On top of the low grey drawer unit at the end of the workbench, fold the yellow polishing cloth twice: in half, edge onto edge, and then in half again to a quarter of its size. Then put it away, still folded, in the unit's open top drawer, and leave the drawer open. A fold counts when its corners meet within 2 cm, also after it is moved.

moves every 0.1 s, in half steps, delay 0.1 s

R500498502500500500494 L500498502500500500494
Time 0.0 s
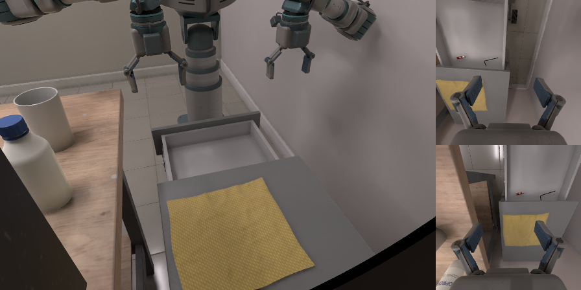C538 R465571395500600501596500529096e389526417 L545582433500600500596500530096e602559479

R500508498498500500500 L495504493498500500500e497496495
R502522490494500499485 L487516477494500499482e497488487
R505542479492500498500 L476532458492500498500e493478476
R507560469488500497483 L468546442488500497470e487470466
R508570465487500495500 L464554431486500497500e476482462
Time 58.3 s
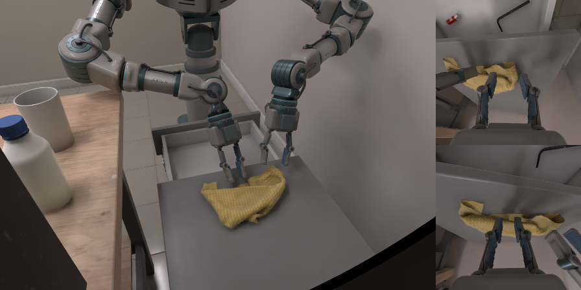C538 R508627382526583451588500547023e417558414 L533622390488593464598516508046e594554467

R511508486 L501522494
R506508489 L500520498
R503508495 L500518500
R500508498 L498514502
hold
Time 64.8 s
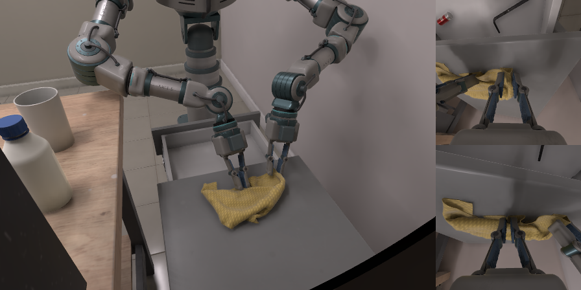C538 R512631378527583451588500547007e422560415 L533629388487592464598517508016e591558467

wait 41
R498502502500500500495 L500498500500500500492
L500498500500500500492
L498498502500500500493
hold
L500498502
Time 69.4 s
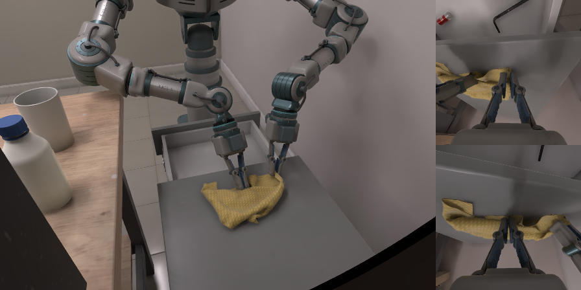C538 R512631378527583450588500548002e422560415 L533629388487593464598517508007e591558467

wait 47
R497498503 L500494502
R492486508504502501500 L499482504e503488497
R489470514505506503500 L500470508
R486458517505508503500 L500460510
R485456521505506503500 L499460512
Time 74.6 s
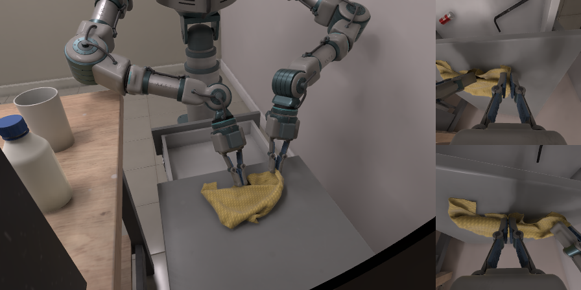C538 R511628380525584452589500546002e421559414 L533626389487592464598517508007e593556467

R486460519505506503500 L498462510
R488466516505506503500e497480493 L498468508
R494480509
R497492503 L499492504
hold
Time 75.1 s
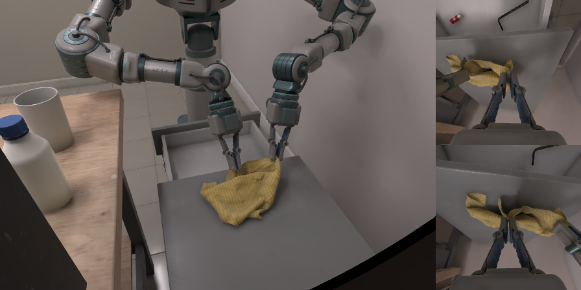C538 R507619384521587454591500541002e418554413 L533618390487592464598517508007e595552467

hold
hold
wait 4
R491484502505502495500 L497484503498498500500
R483468504510506492500 L494470507496494501500
R476450509517508489500 L492454510496492501500
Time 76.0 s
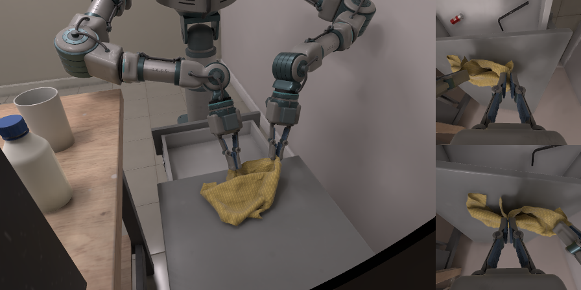C538 R507618384521587455591498541002e417554413 L533617391487592464598517509007e595552467

R470440514519508486500 L488444516496492501500
R465434519519506486500e449470501 L483436521497492503500e509474498
R464430523517506489500e452466502 L480430526497492503500
R468426526511504494500e463464502 L479428528
R469424530508502500500 L477428532502498500500
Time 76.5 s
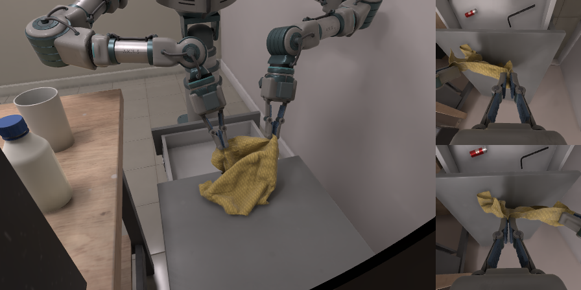C538 R499602388529590468593482533002e404547413 L530602395488591459597519516007e599546468

R470426534506500501500 L474428535504500501500
R471430539504500501500 L473430539504502501500
R471436547503500503500 L472434545504500501500
R470442555 L472442555504500501500
R470458563502500500500 L471458565
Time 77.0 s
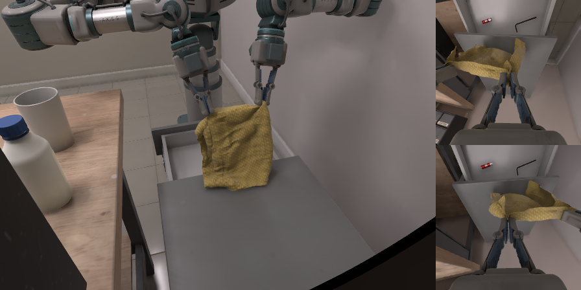C538 R491584398529591472593480531002e395538415 L523583405488591461597520517007e599538467

R473474568e480486508 L473474568e500486498
R477484558 L479486557
R485492542 L487492542
R493496523 L493496523
hold
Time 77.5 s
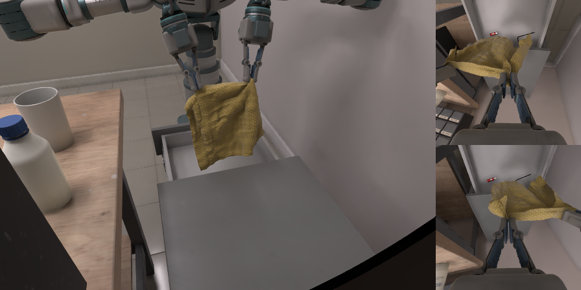C538 R484577413529592472593480531002e390534417 L517577421488592462597520517007e600535467

hold
L500498502
hold
hold
hold
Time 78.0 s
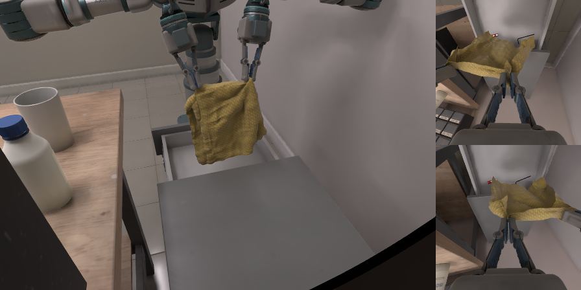C538 R484577413529592473593480531002e390534417 L517577422488592462597520517007e600535467

hold
hold
hold
hold
hold
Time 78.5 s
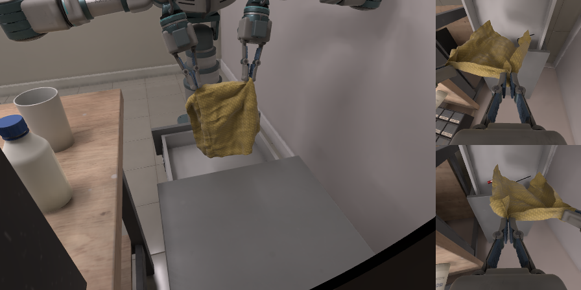C538 R484577413529592473593480531002e390534417 L517577422488592462597520517007e600535467

hold
hold
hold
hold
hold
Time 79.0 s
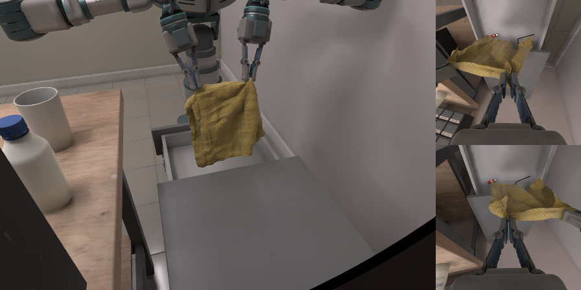C538 R484577413529592473593480531002e390534417 L517577422488592462597520517007e600535467

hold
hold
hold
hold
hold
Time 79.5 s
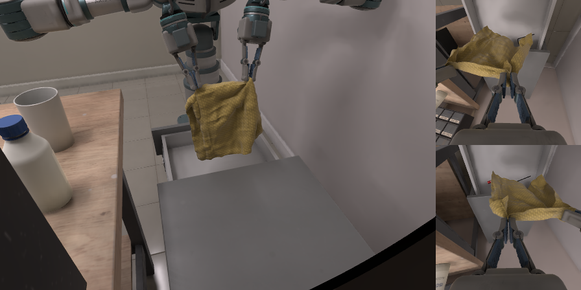C538 R484577413529592473593480531002e390534417 L517577422488592462597520517007e600535467

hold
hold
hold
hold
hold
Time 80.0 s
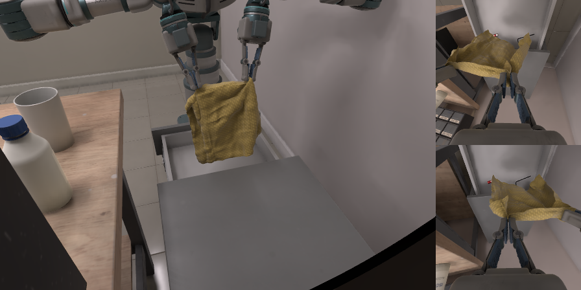C538 R484577413529592473593480531002e390534417 L517577422488592462597520517007e600535467

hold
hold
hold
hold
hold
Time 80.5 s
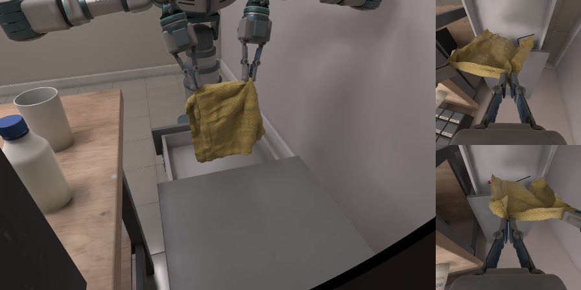C538 R484577413529592473593480531002e390534417 L517577422488592462597520517007e600535467

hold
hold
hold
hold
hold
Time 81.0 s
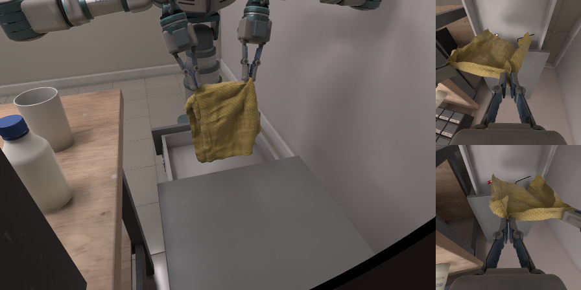C538 R484577413529592473593480531002e390534417 L517577422488592462597520517007e600535467

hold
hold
R505514487 L505514487
R509530467 L511530470
R513542452 L514542454
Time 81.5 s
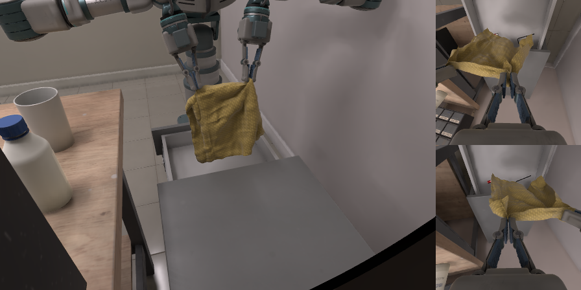C538 R484578412529592473593480531002e390535417 L517578420488592462597520517007e600536467

R514546444 L518544445
R515542442 L519542441
R515536442e515512495 L519536441e488514491
R515532440496500499500 L519534441e486510489
R515530440 L517530440496500499500
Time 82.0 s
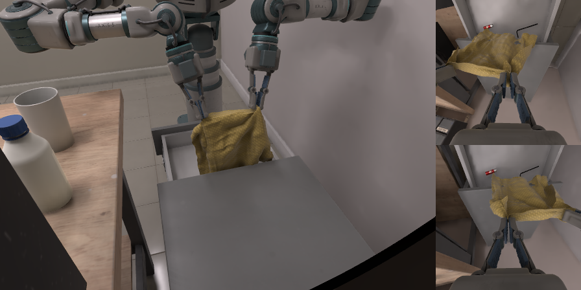C538 R488591397529592473593480531002e393541416 L521590405488592463597520517007e598542466

R516526438496500499500 L518526438
R518522436496500499500 L520522437494500499500
R518514434494500499500 L518514434
R518506434494500499500 L519506432494498499500
R519500432494500499500 L519500432492498498500e474498480
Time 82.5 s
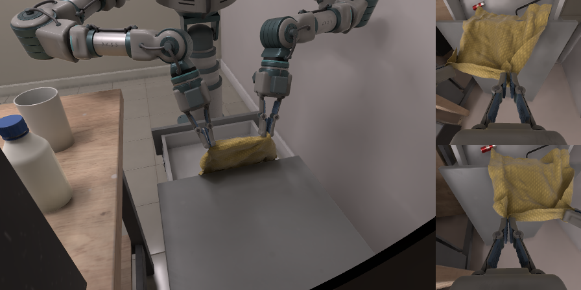C538 R492598379529591470593481532002e399544414 L526598387489591461597519516006e593545462

R519498432494500499500 L521498433492500498500e472496478
R519496432492500498500 L521496431492500498500e468498477
R519496432493500496500 L519496431492500498500e464500476
R517494430493500496500 L519494431492500498500
R516498434492500498500 L518498434492500500500
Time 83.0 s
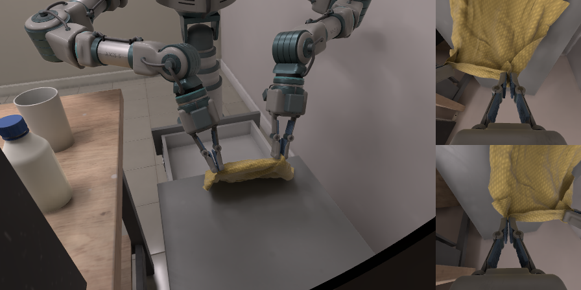C538 R497599359530589466593481533002e408544412 L531599368490589456597518515006e585544456

R515512452 L515514452
R510530473e531512499 L510532473
R504546491e520520502 L504546491
R499556504500500500500e515528505 L501554504500498500500
R495560513502500500500e513530507 L497558514502498500500
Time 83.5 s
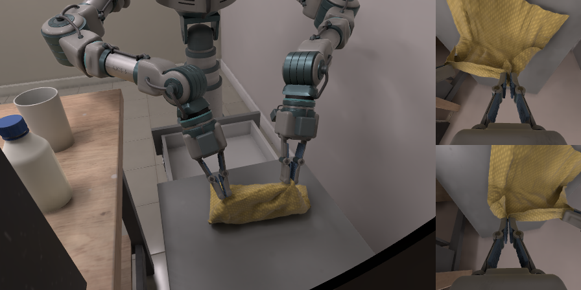C538 R500606348531588463592481533002e416547411 L534606356490588453597519515006e577548453

R495556515504502501500 L497556516502500500500
R496548520504500501500 L498548520504500501500
R496538520504500501500 L498538520504500501500
R497518512 L497520512
hold
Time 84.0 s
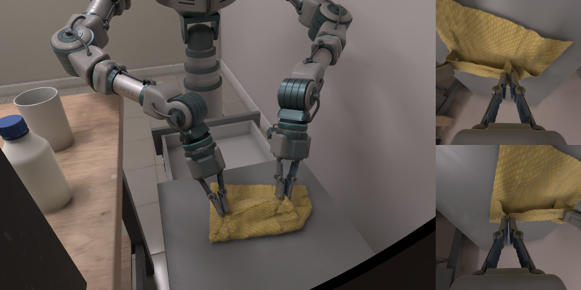C538 R499621351530589466593481532002e417554413 L533621360489589456597519515006e575555454

L501496504
L501496504
hold
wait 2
L499494504
hold
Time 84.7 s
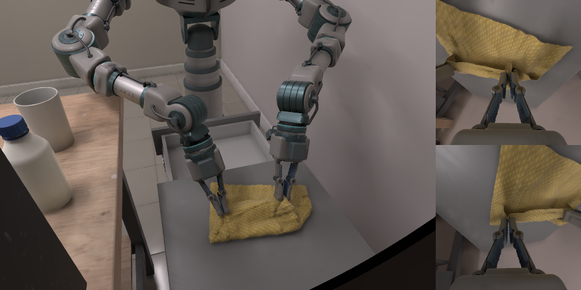C538 R499622352530589466593481532002e417554413 L533622360489589456597519515006e575555455

hold
L502496502
hold
R500502500500500502500 L502502500500498498500
R503514497497502505500 L501514496501498496500
R503522495497504505500 L502522492499498494500
R504520493497504505500 L504522493499498494500
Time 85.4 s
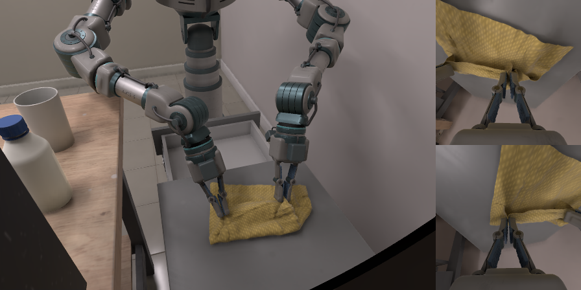C538 R499624351529589466593482532002e419555413 L533623359491589456597518516006e573556454

R499512494497502503512 L507512497499498494508
R490502498 L510500502
R486496499498500502521 L515494505498498500515
R488494499 L513494507
R491486502 L508486508502500500500
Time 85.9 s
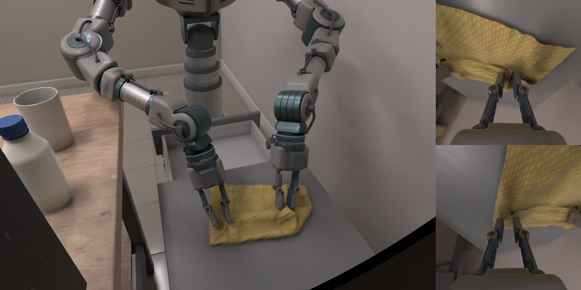C538 R498627349526589463594486531024e420556413 L535627358495589455597514518022e571557453

R495468503502500502500 L505468507e508480493
R499458514503502505500 L507458514503500497500
R501462533505508507500 L514464530507502495500
R501476553506514510500e501484494 L518476541510506494500
R499488571506518510500e501490496 L520486547508510492500
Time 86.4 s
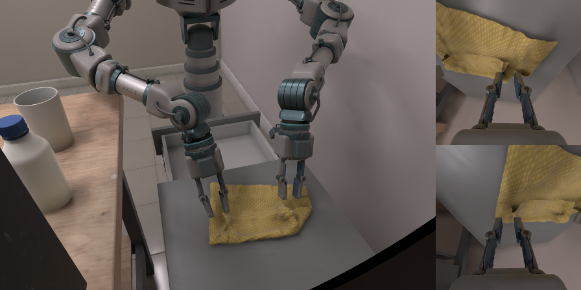C538 R497621352522591464595488528024e418553412 L538620362497591458598512518024e576552454

R499496582506522510500 L520496549508512492500
R500498586506524510500 L520500549508514493500
R500500586506524510500 L520500547508516493500
R500502584506524510500 L519500545506516493500
R501500572505520507500e516508501 L514498538505514495500
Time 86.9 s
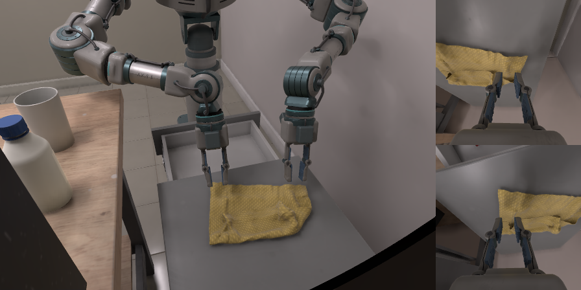C538 R497619371508594466599495510024e417553412 L543619373499593464600504508024e587550460

R500500555503516505500e516504500 L512500531505510497500
R499500534503510505500 L506498520502506498500
R500500516502504502500
hold
L500498502
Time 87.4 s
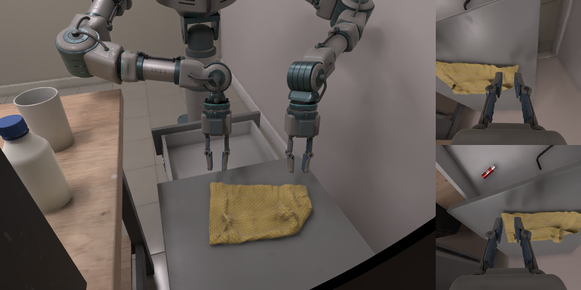C538 R496620386498595469600500495024e419554412 L546620381499594467600501498024e592550463

hold
hold
R500502484500504500500 L501502488
R501510467500508500500 L502510474500498498500
R502520462500510500500 L501520467
R501526466500508500500 L502524472500498500500
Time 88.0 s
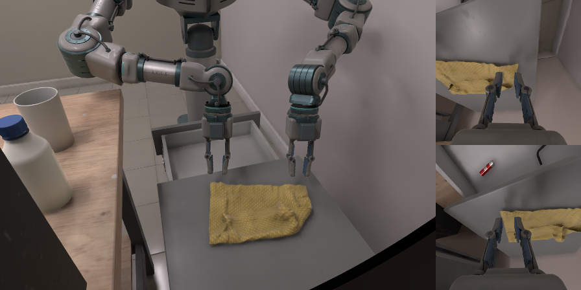C538 R497622382497595469600500492024e421555412 L546621378500595468600500499024e589550461

R500524480 L501522484
R501520494 L499518496
R500516500 L500516502
R500514502 L500516502
R500514502 L500514502
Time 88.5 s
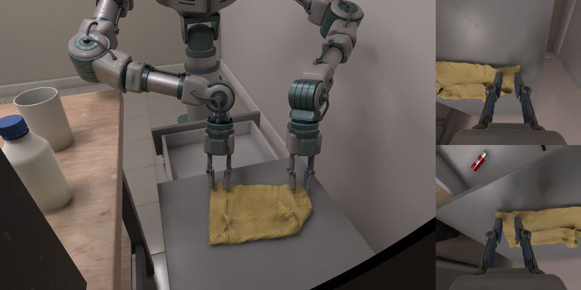C538 R497628376496595469599500489024e424558413 L547628373500595468600500500024e584554459

R500514502 L500512502
R500506502500502500500 L500506502
hold
hold
R502504500500500500490 L496502501500500500490
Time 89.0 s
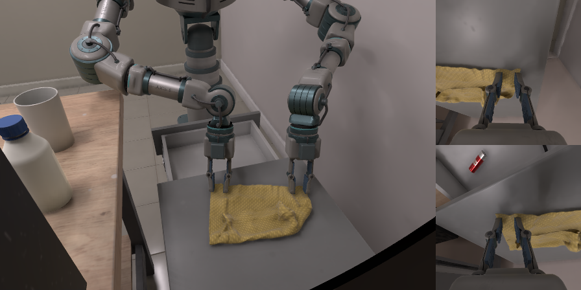C538 R497631376496595469599500488024e425559414 L547631373500595468600500500024e583556459

R506504501500500500490 L491502502500500500490
R508504502500500500490 L489502502500500500490
R508504500500500500492 L491502502500500500493
R508504500500500500493 L491502502500500500493e491498494
R508504500500500500495 L492502500
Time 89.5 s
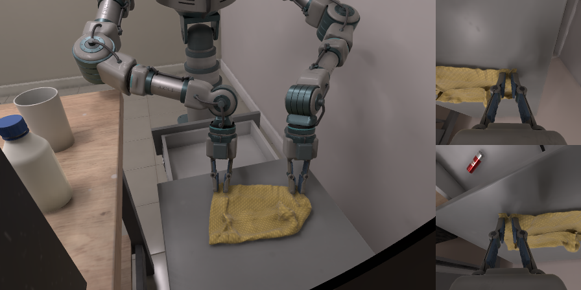C538 R499631376496595469599500488010e426559414 L545631373500595467600500500006e582556459

L496502501500498500495
R500500502 L497498503
R496480507 L496480507
R493456513e488478491 L495454511
R489426520500498498500e478464487 L489424522
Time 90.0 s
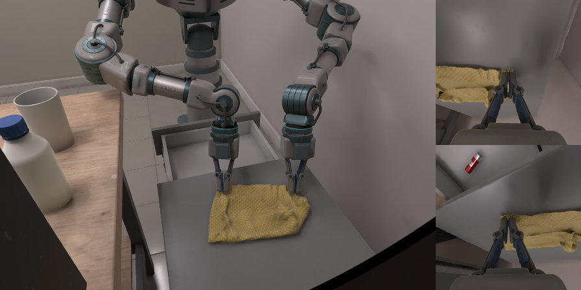C538 R500630377496595469599501488002e427559414 L543630374500595467600500501002e582555458

R483408529500496500500e472460488 L482408535
R479404532498492500500e465460490 L480404545500496500500
R474406533498488500500e461460491 L476408552500494500500
R470412536500484502500e456462495 L471412559500490500500
R467416540498480502500e455462498 L467416565502488498500
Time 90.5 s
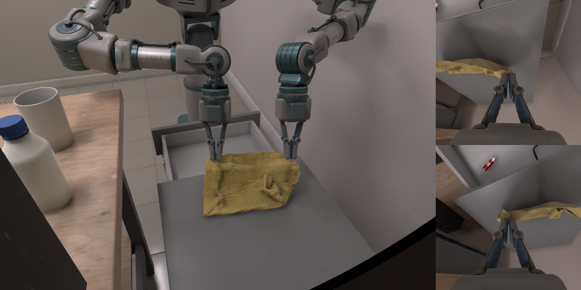C538 R495607384499595468600499494002e417548411 L539607383501594466600500503002e592544462

R466422542498478500500e452462502 L466422570502488498500
R464426545498476502500 L465426576500486500500
R462434551500478502500 L464436580500486500500
R465442558500482502500 L463444584502486500500
R467454565500484502500 L463454586502486500500e495480493
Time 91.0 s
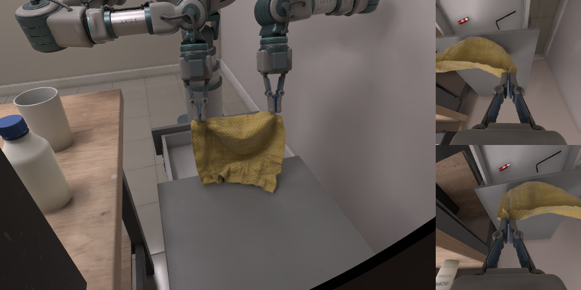C538 R486587396505594466599500515002e403538412 L531587403505594465599500515002e596536464

R469464567502488500500 L465466585502488498500e494482490
R475476556502492500500 L472478570502492498500e493490492
R485486542 L479486549
R493494523 L488494526502498500500
hold
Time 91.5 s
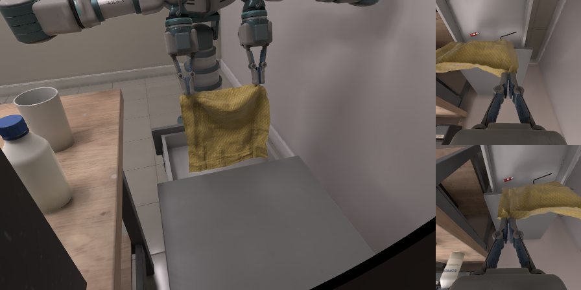C538 R479579411509594466597500524002e396535414 L523579422508594466597500523002e595532462

hold
hold
R502496502500498500500
hold
hold
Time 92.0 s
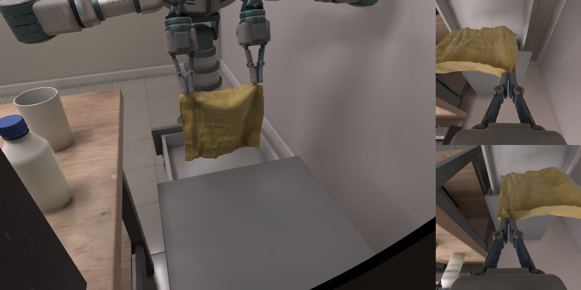C538 R479579412509594467597500525002e396535414 L522579423508594467597500524002e595532462

hold
hold
hold
R500498500 L502498500
R503506484 L506506483
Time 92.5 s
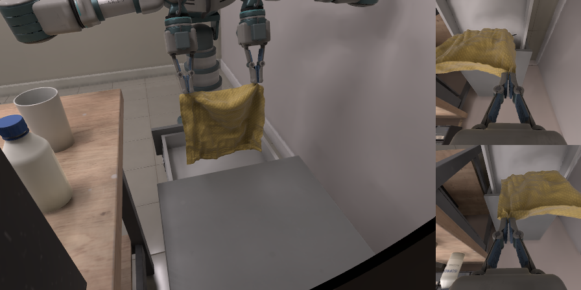C538 R479579412509594467597500525002e396535414 L522579423508594467597500524002e595532462

R510514463 L510514463
R517522442 L517522442
R520524429e511506496 L522524429
R521520423e518502494 L523520423
R521514421 L523516423
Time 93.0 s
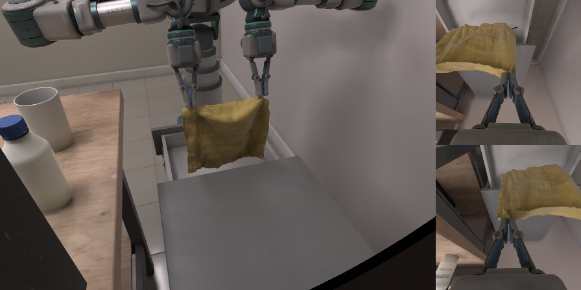C538 R481584402508594467597500525002e397537414 L525583413508594467597500524002e594534461

R521512421 L521514421e481504486
R523512421 L521512421e477502483
R521512423 L521512421498498502500e475504482
R521512425 L523514423
R522510425 L522512425
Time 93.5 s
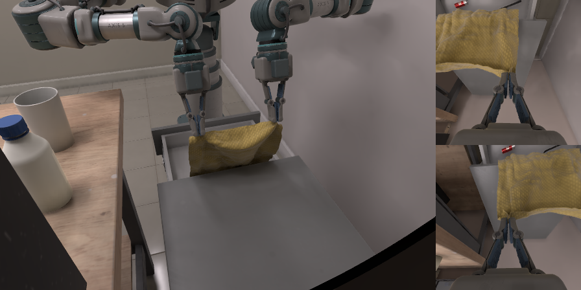C538 R487589377508594467597500525002e404538411 L531589388508594468597500525002e588535457

R522510427500500500500 L520510427
R521510431 L520508429
R519510431 L520508429
R519512431 L519512431
R520518435e558504496 L518520434
